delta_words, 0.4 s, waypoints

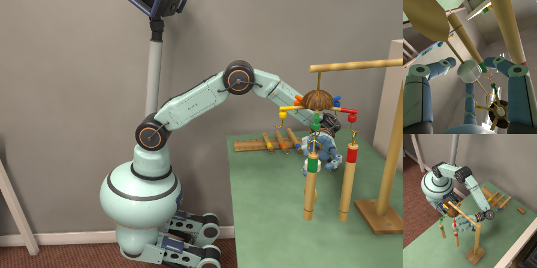R 277 446 707, -46 2 -89, 41 -88 -24, 56, tips 0 -36 147, 31 18 146, -31 18 147. Base. Camera 641, -4 42 91, 100 9 0

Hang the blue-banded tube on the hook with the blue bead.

R right 14 down 3 away 34 tipaway 3 ccw 1 tipright 1 open 1t500499500i499500500m499500500 B500500500
